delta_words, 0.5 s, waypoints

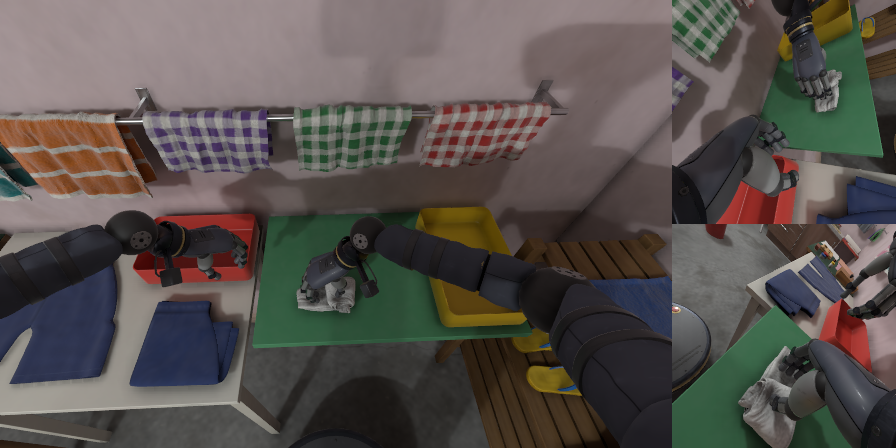R -21 674 340, 8 100 2, -99 8 -13, 37, tips 15 21 124, 21 73 125, 4 73 125, -12 74 122, -28 75 110. L -240 586 361, 0 100 0, -79 0 -61, 38, tips 15 -21 124, 21 -74 125, 4 -73 125, -13 -74 121, -28 -75 109. Base. Head 0 50. Camera 1529, 0 77 64, 100 0 0

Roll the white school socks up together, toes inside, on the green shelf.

R left 3 up 9 near 1 tipnear 1 tipleft 5 open 9t501494500i500503500m500503500r500503500l500503500 L right 0 close 1t500500500i500500500m500500500r500500500 B500500500 E501500
